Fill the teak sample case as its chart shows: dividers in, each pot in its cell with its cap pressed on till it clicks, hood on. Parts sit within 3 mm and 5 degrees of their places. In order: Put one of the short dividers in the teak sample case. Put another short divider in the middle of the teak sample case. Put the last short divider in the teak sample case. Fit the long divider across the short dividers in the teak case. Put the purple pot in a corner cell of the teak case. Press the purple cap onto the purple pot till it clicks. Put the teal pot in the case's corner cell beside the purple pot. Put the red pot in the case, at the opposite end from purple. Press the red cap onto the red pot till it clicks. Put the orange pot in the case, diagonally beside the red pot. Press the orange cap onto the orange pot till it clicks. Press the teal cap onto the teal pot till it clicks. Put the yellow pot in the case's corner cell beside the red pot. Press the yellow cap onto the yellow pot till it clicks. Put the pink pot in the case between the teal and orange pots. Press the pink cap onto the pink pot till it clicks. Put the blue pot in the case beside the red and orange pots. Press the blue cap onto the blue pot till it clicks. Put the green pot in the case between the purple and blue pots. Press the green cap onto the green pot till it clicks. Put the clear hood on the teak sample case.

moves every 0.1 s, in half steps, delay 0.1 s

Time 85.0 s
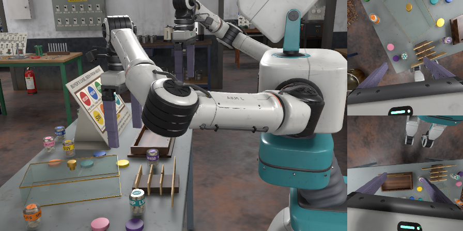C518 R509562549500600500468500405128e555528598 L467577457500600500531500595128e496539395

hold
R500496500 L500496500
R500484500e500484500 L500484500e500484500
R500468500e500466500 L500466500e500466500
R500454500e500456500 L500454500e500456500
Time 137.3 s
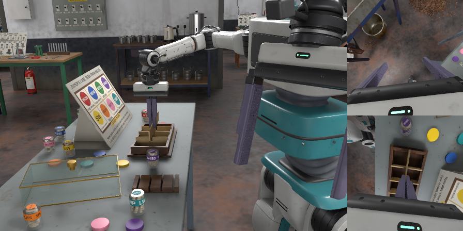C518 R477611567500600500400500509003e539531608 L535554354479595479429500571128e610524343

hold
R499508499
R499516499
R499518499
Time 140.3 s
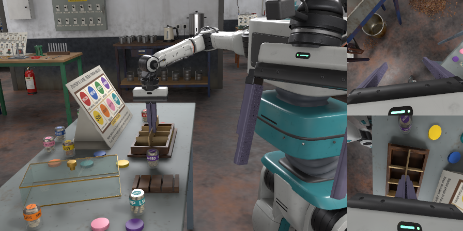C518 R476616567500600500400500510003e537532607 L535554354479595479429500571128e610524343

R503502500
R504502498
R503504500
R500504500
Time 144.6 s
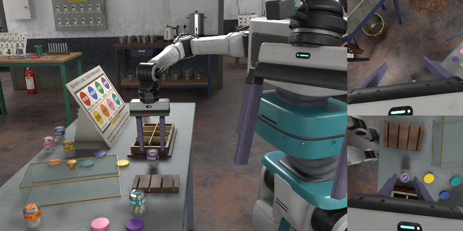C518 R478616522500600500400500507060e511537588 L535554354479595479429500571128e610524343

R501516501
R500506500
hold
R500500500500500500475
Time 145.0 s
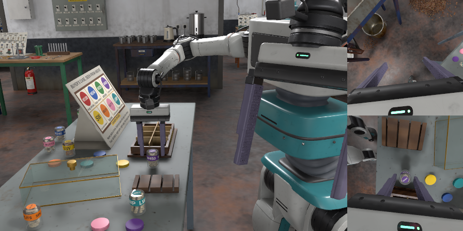C518 R478620522500600500400500507060e511538588 L535554354479595479429500571128e610524343

hold
hold
hold
hold
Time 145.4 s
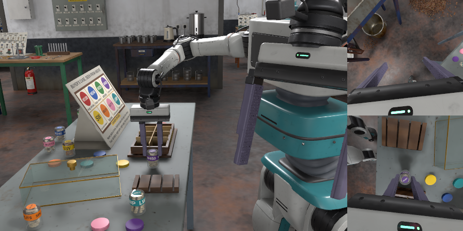C518 R478620522500600500400500507041e511538588 L535554354479595479429500571128e610524343

hold
R500498500500500500494
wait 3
R500480500
R499458504
R497438521
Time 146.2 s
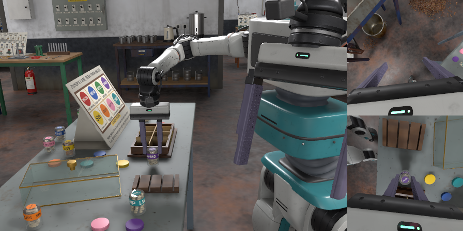C518 R478617522500600500400500507041e511537588 L535554354479595479429500571128e610524343

R496428545
R494438571500502500500
R492456591
R490474602
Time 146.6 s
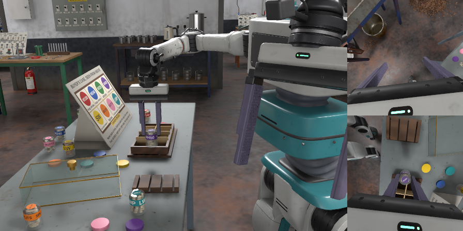C518 R477604534500600500400500508041e518533595 L535554354479595479430500571128e610524343

R490486605
R492494607
R492498607501502499500
R490500608
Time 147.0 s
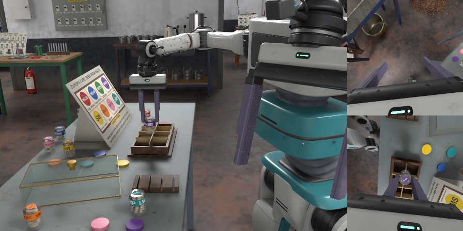C518 R475601554500600499400500508041e532531605 L535554354479595479430500571128e610524343

R490500608501502501500
R490502608
R490504605
R490508597
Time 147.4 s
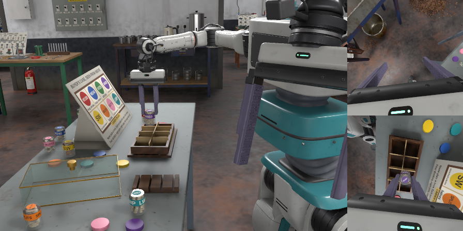C518 R474601578500600499400500509041e542530609 L535554354479595479429500571128e610524343

R492514585
R494518563
R496520537
R499514516
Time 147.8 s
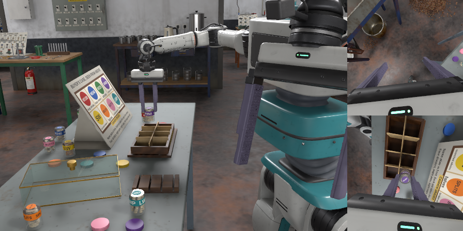C518 R472604597500600499400500509041e545529610 L535554355479595479429500571128e610524343

hold
R500498500500502500500
hold
R499502499500500500500
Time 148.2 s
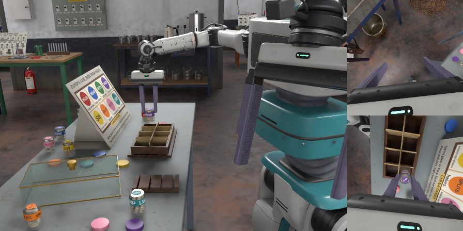C518 R472605599500600500400500510041e546529610 L535554354479595479429500571128e610524343

R499516499
R500532497
R500542497
R500546500
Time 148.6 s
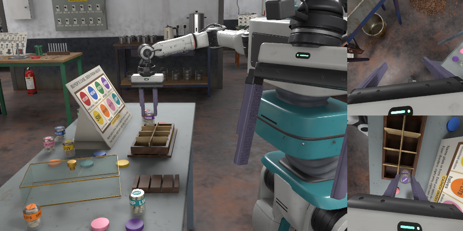C518 R472610598500600500400500510041e545530610 L535554354479595479429500571128e610524343

R500536500
R500524500500500500514
R500510500500500500512
hold
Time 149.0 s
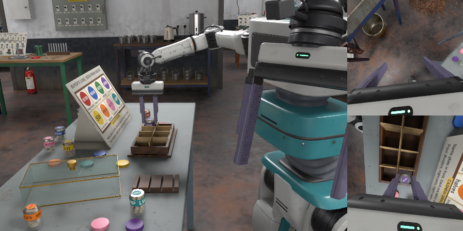C518 R472617598500600500400500510041e543530610 L535554354479595479429500571128e610524343

hold
hold
R500500500
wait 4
R500480500
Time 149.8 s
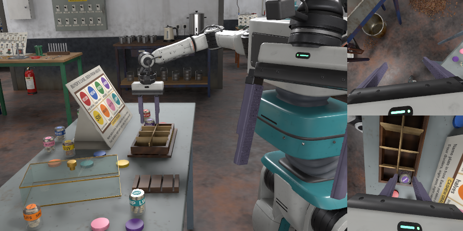C518 R472617598500600500400500510053e543531610 L535554354479595479429500571128e610524343

R500460492500500500511
R500456459
R498466422
R500480400
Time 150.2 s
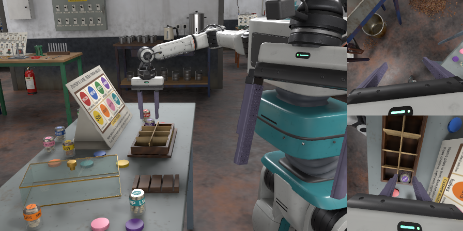C518 R472611594500600500400500510061e544530610 L535554355479595479429500571128e610524343

R500490391
R501494390500498500500
R501498390
R501500390
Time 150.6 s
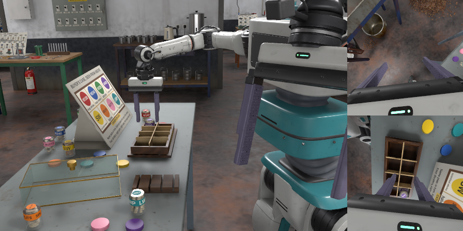C518 R471607571500600501400500509064e537531607 L535554354479595479429500571128e610524343

R500500388
R498500390e438506462
R500502391e437504456
R498500390
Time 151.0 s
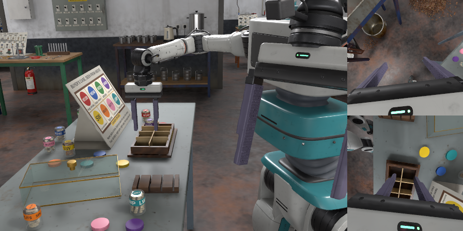C518 R471608547500600501400500509064e524534600 L535554354479595479429500571128e610524343

R500500388
R500500388
R501500390500498500500
R500500391
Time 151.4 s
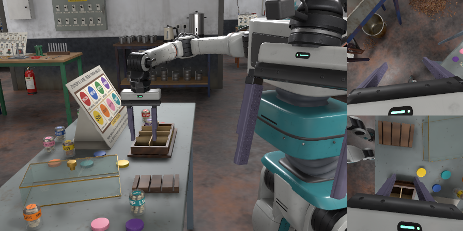C518 R471608523500600501400500509064e510537587 L535554354479595479429500571128e610524343

R498500390
R498500390
R501500390497498500500
R501500390
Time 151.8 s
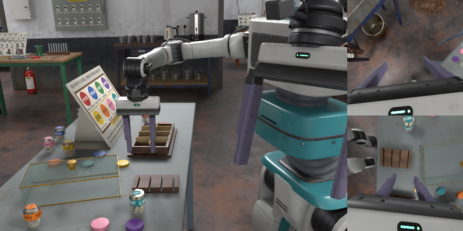C518 R471608502500600501400500508064e498539568 L535554354479595479429500571128e610524343

R500500388
R498500390
R500500391
R500504391
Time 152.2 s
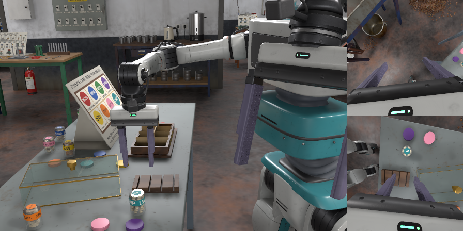C518 R471608474501600501400501507064e492540546 L535554354479595479429500571128e610524343

R500510391
R500520394499498501500
R499530401
R498546419
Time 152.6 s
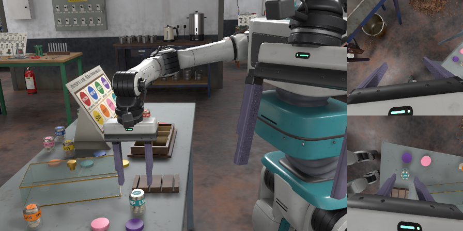C518 R471609453501600501400501507064e493541522 L535554354479595479429500571128e610524343

R498558441
R499556466
R498544487
R497524497
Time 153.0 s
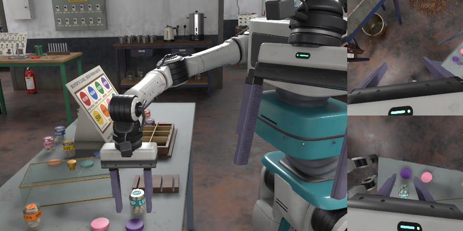C518 R471619437501600501400501507064e499545506 L535554354479595479429500571128e610524343

hold
hold
hold
hold
hold
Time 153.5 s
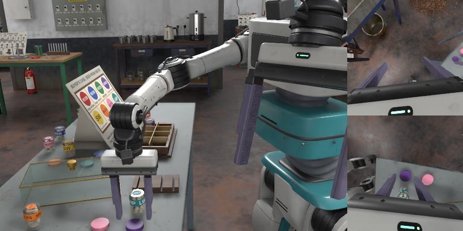C518 R471624436500600500400500506064e499547505 L535554354479595479429500571128e610524343

R499502501
hold
hold
hold
R497514500
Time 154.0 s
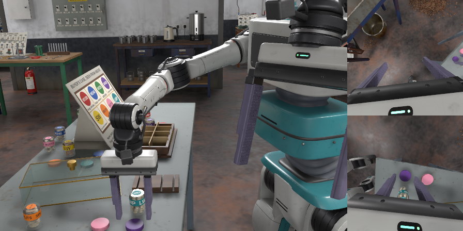C518 R471624437500600500400500506064e499547506 L535554354479595479429500571128e610524343

R497528500
R500534500
R501528499
R501516499
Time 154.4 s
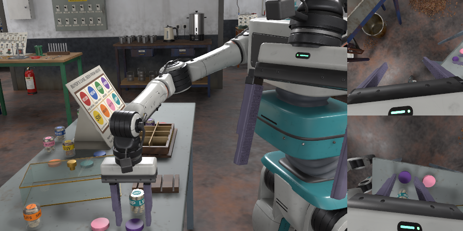C518 R470629437500600500400500506064e500549505 L535554354479595479429500571128e610524343

hold
hold
R500500500500500500472
hold
hold
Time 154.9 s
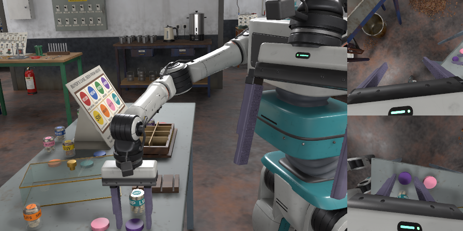C518 R471631437500600500400500506064e501550504 L535554354479595479429500571128e610524343

hold
hold
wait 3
R500480500
R500458503
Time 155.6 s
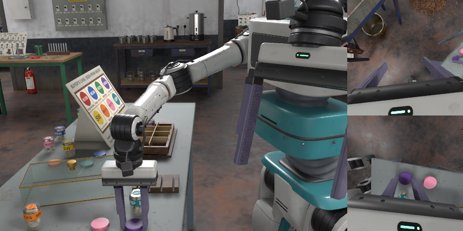C518 R471631437500600500400500506045e501550504 L535554354479595479429500571128e610524343

R499434516
R501420534
R500424559
R499440581
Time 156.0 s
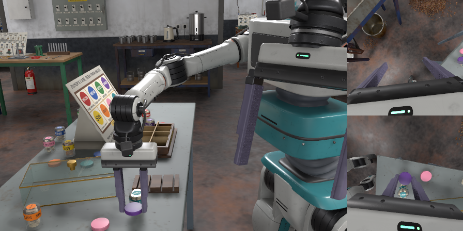C518 R471620439500600500400500506045e496544511 L535554354479595479429500571128e610524343

R500458595
R501472602
R503484606501502499500
R500492609
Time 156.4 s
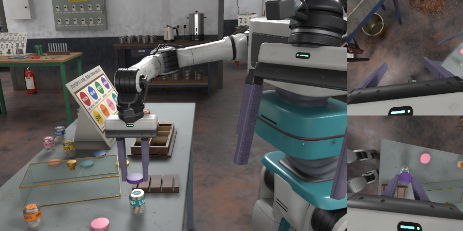C518 R471608457499600499400499506045e491540532 L535554354479596479430500571128e610524343

R500498609
R502500608
R502500608
R502498608
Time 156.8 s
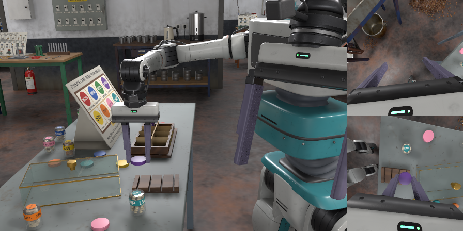C518 R471606483499600499400499507045e494539555 L535554354479596479430500571128e610524343

R502498608
R502498608501502499500
R500498606
R500498606
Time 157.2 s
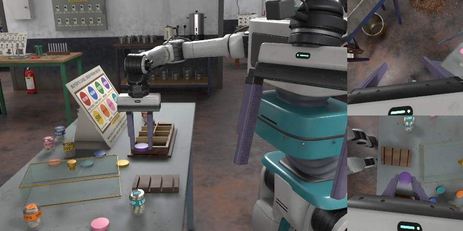C518 R471606503500600499400500507045e502538576 L535554354479596479430500571128e610524343

R500498606
R500498606
R500498606
R500498606
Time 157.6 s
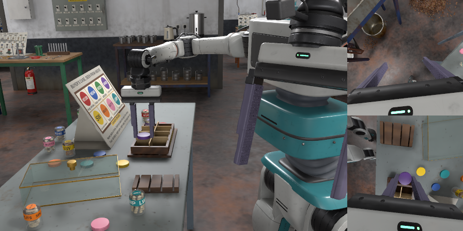C518 R471605530500600500400500508045e514536592 L535554354479596479430500571128e610524343

R500498606
R502498608503502500500
R502498608
R500498606500502500500
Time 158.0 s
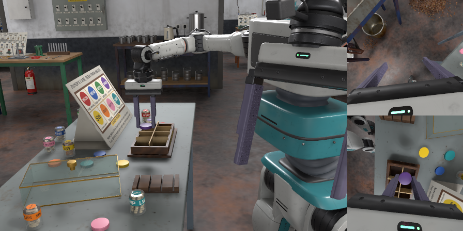C518 R472605553500600500400500508045e528533603 L535554354479595479429500571128e610524343

R500498603
R500498606
R500498606
R500500606
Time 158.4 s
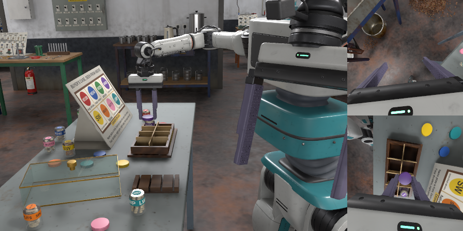C518 R472604576500600499400500509045e540531608 L535554354479595479429500571128e610524343

R501504599
R501508588503502500500
R500512562
R500514538
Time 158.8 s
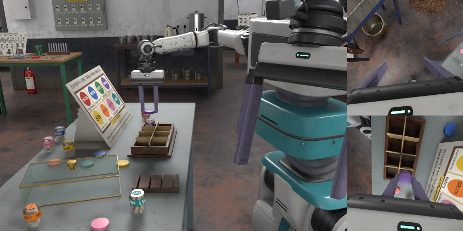C518 R472605596500600499400500509045e546529610 L535554354479595479430500571128e610524343

R499510518
hold
R500500500
hold
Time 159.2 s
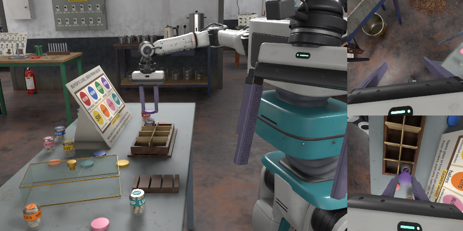C518 R472607603500600501400500510045e546529611 L535554354479595479429500571128e610524343

hold
hold
R498510485
R496522472
R496528475
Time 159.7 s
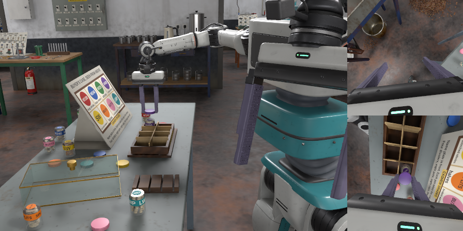C518 R472608602500600501401500510045e546529610 L535554354479595479429500571128e610524343

R499530483
R501526493499500501500
R501522499
R500522500
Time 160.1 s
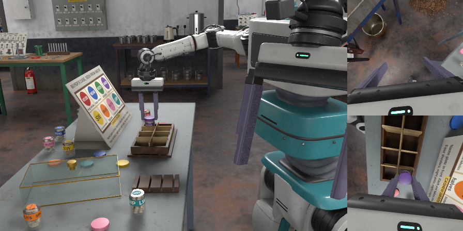C518 R471614598500600501400500510045e544530610 L535554354479595479429500571128e610524343

R500520500
R500518500
hold
hold
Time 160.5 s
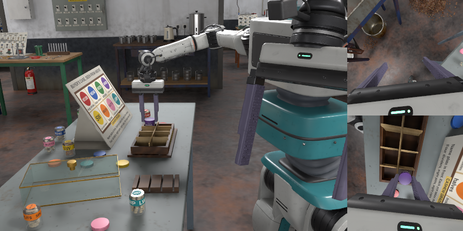C518 R472615598499600501401499510045e544530610 L535554354479595479429500571128e610524343

R500510500
R500502500499500499514
R500500500499500499512
hold
hold
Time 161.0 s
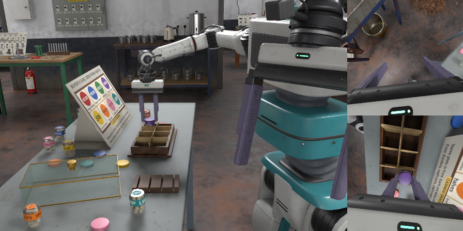C518 R472615598500600500401500510053e544530610 L535554354479595479429500571128e610524343

hold
hold
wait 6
R501482496
R501466484500502500503
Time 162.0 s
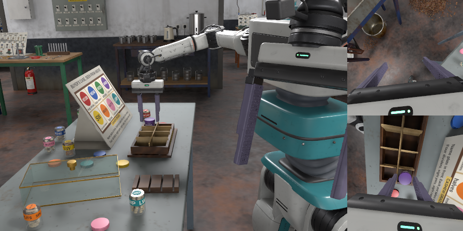C518 R472615598500600500401500510057e544530610 L535554354479595479429500571128e610524343

R501466452500510500500
R501478419500516500500
R500488400500520500500
R498494392500522500500
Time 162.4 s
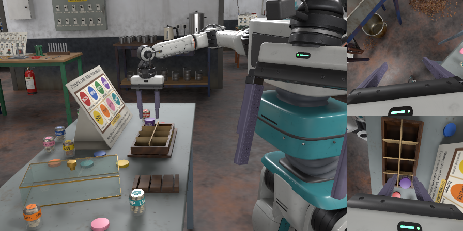C518 R472609588500600500401500517057e543530610 L535554354479595479429500571128e610524343

R500500391500522500500
R500502391500522500500
R501502390499522499500
R500502391499522499500
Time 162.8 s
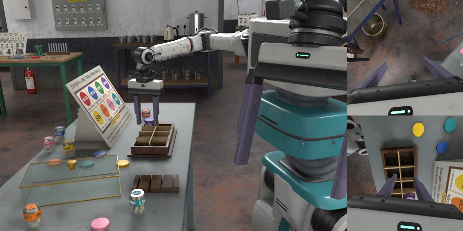C518 R472608564499600501406499533060e534534606 L535554354479595479429500571128e610524343

R500502391500522500500e439514460
R500500391500522500500
R500500391500524500500
R500502391497524500500
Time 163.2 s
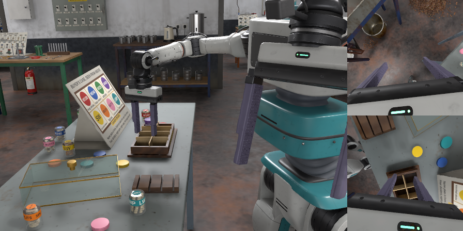C518 R471609543500600501411499546060e520537597 L535553355479595479429500571128e610524343

R500502391497522500500
R501502392500522500500
R500502391500522500500
R500502391499522501500
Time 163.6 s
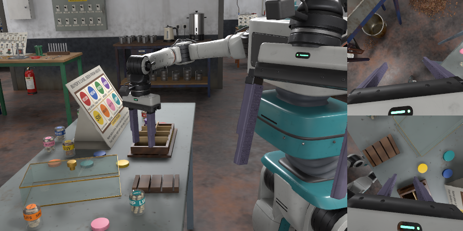C518 R472609517500600500422500563060e507542582 L535554355479595479429500571128e610524343

R500502391499522501500
R500502391500522500500e459504408
R500502391500522500500
R500500391499522501500
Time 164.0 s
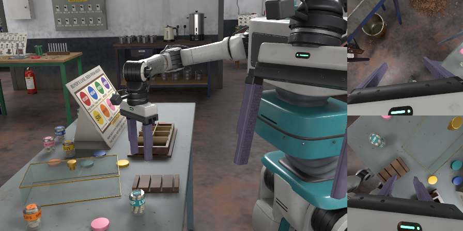C518 R471610493500600501434500575060e497545563 L535554355479595479429500571128e610524343

R501502392499522501500
R501504392499520501500
R499508398499520501500
R499510409499518501500
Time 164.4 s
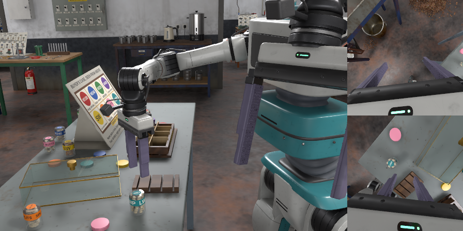C518 R471610472501600501446499584060e492546540 L535554354479595479429500571128e610524343

R499514436499512501500
R498516463499506501500
R498510485
R500504494497502500500
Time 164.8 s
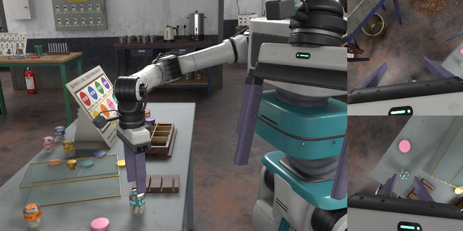C518 R471613454500600501456499590060e493547525 L535554354479595479429500571128e610524343

hold
R501500501499500501500
hold
hold
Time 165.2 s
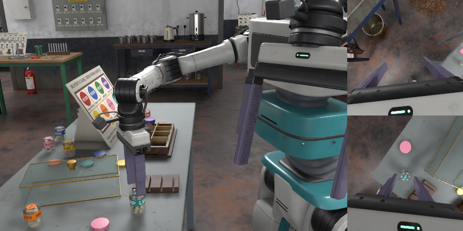C518 R471613454500600500457500590060e493547526 L535554354479595479429500571128e610524343

R499516501
R499530501
R499532501
R500526500
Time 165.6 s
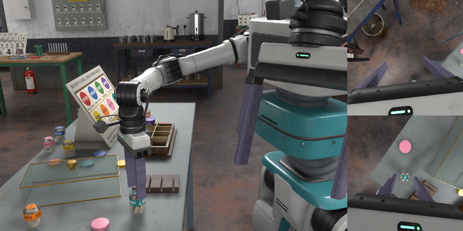C518 R471616454500600500457500590060e494548526 L535554354479595479429500571128e610524343

R500516500
hold
hold
R500500500500500500475
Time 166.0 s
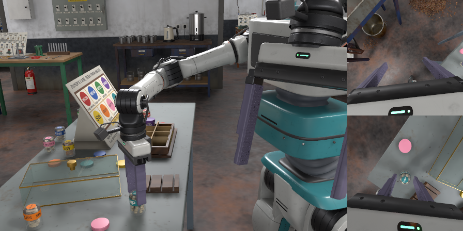C518 R471620454500600500456500590060e494550526 L535554354479595479429500571128e610524343

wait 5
R500500500500500500494
hold
hold
R501478501
